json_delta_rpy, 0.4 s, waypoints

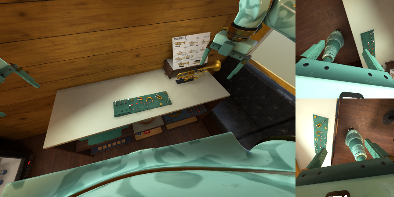R 360 -359 590, -1 0 -100, -87 -50 1, 110. L 358 365 590, -1 0 -100, 88 -48 -1, 110. Base. Head -12 55. Camera 81 -13 867, 56 -12 -82, -20 -98 0

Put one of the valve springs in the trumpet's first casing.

{"right": {"position": {"x": 0.0, "y": -0.9, "z": -0.1}, "rotation": {"roll": 0.1, "pitch": 0.0, "yaw": 0.0}}, "left": {"position": {"x": 0.1, "y": -0.8, "z": 0.2}, "rotation": {"roll": 0.1, "pitch": 0.0, "yaw": 0.0}}, "base": {"forward": 31.5, "left": -94.3, "turn_left": 0.7}}
